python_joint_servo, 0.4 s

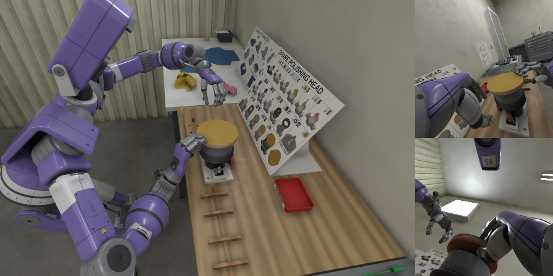R joints 71 59 -82 125 -102 -66 136, 468 -85 162, 87 49 9, -10 -1 99, 14, tips 15 32 123, 22 61 125, 4 61 124, -12 60 122. L joints 110 55 -63 100 112 -55 -12, 541 102 198, -1 -42 -91, -56 75 -34, 38, tips 15 -21 124, 21 -73 125, 4 -73 125, -12 -74 122. Torso joints 366. Base. Camera 369 -699 703, 15 75 -65, 98 -17 3
right.servo_j([1.242, 1.022, -1.440, 2.177, -1.778, -1.149, 2.369])
right.gripper.move(0.014)
right.move_thumb(0.015, 0.032, 0.123)
right.move_index(0.022, 0.061, 0.125)
right.move_middle(0.004, 0.061, 0.124)
right.move_ring(-0.012, 0.060, 0.122)
left.servo_j([1.926, 0.964, -1.100, 1.747, 1.958, -0.964, -0.207])
left.gripper.move(0.038)
left.move_thumb(0.015, -0.021, 0.124)
left.move_index(0.021, -0.073, 0.125)
left.move_middle(0.004, -0.073, 0.125)
left.move_ring(-0.012, -0.074, 0.122)
torso.move(0.366)
base.move(0.000, 0.000, 0.000)

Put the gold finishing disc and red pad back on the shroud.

right.servo_j([1.233, 1.014, -1.445, 2.158, -1.797, -1.161, 2.381])
right.gripper.move(0.000)
right.move_thumb(0.014, 0.056, 0.114)
right.move_index(0.020, 0.046, 0.120)
right.move_middle(0.004, 0.055, 0.122)
right.move_ring(-0.012, 0.055, 0.120)
left.gripper.move(0.037)
